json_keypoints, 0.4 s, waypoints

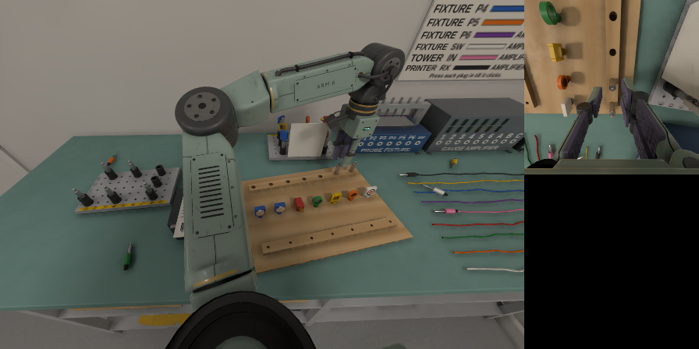R 601 -359 92, 0 0 -100, 100 -3 0, 28. Base. Camera 235 -20 452, 69 -18 -70, -25 -97 0
{"arm": {"points": [600.8, -359.5, 212.4, 576.6, -358.6, 92.4, 624.4, -360.3, 92.3]}, "base": [0.0, 0.0, 0.000]}

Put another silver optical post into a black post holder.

{"arm": {"points": [602.0, -360.0, 175.0, 577.8, -359.1, 55.0, 625.7, -360.8, 54.9]}, "base": [-0.2, 0.0, 0.000]}
